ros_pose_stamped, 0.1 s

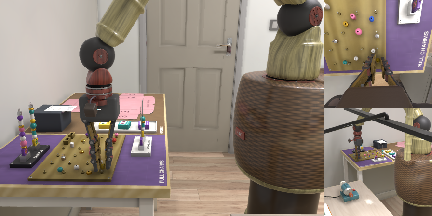R 658 113 29, 0 0 -100, -98 22 0, 14. Base. Camera 661 808 368, -22 -94 -27, -97 22 1
pose: {position: {x: 0.6576, y: 0.1126, z: 0.0286}, orientation: {x: 0.625, y: -0.781, z: 0.002, w: 0.001}}
gripper: {position: 0.0138}
base: {forward: 0.0000, left: 0.0000, turn_left: 0.000}

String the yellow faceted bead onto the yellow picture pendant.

pose: {position: {x: 0.6518, y: 0.1037, z: 0.0603}, orientation: {x: 0.654, y: -0.757, z: -0.003, w: 0.000}}
gripper: {position: 0.0099}
base: {forward: 0.0002, left: 0.0001, turn_left: 0.000}
